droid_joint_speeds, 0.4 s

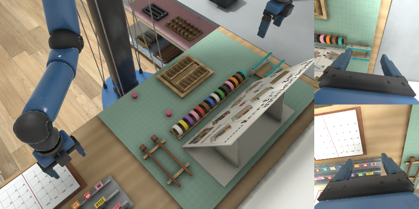R joints 42 26 78 0 -104 -45, 460 -553 137, 0 0 -100, -5 100 0, 84. L joints 11 24 90 0 -114 -14, 559 309 190, 0 0 -100, 5 100 0, 87. Torso joints 769. Base. Camera 856 -507 832, -44 34 -83, 67 74 -5

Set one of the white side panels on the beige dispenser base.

[-0.20, -0.20, 0.26, 0.00, -0.07, -0.43, 0.43, -0.03, 0.00, -0.11, 0.00, 0.10, -0.64, 0.72, 0.000, 0.000, 0.000, 0.000]
